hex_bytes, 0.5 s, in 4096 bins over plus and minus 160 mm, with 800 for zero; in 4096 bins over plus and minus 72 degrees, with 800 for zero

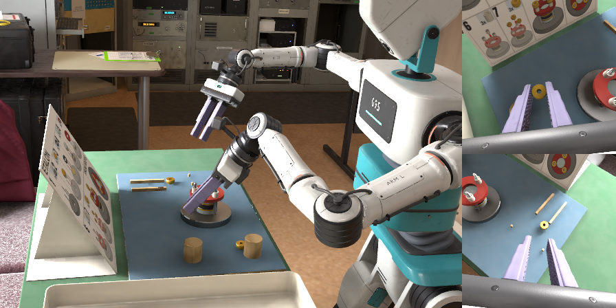R -51 616 1628, -42 82 -39, -68 0 73, 29. L -49 643 1235, -59 80 10, 18 0 98, 25. Base. Camera 766, 3 38 92, 100 -7 0

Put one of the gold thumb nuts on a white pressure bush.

800800800800800800C627BEC8167971E805931E6D800800800
